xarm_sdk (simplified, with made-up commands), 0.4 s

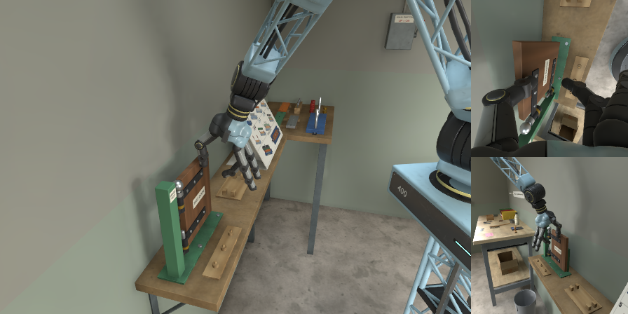R 615 -280 231, 34 -15 -93, -88 30 -37, 48, tips 0 -36 176, 30 125 157, 0 34 178, -30 122 159. Camera 633 537 668, -8 -89 -45, -99 10 -1
arm.set_servo_cartesian([615.2, -280.0, 231.3, -158.1, -1.5, -109.3])
arm.set_gripper_position(265)
arm.move_thumb(0.0, -36.4, 175.9)
arm.move_index(30.3, 124.6, 156.9)
arm.move_middle(0.0, 34.4, 177.7)
arm.move_ring(-30.3, 122.2, 159.2)

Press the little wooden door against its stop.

arm.set_servo_cartesian([618.5, -281.4, 231.1, -158.1, -1.5, -109.3])
arm.set_gripper_position(267)
arm.move_thumb(0.0, -36.4, 176.0)
arm.move_index(30.3, 124.5, 157.5)
arm.move_middle(0.0, 34.3, 177.7)
arm.move_ring(-30.3, 125.8, 155.7)
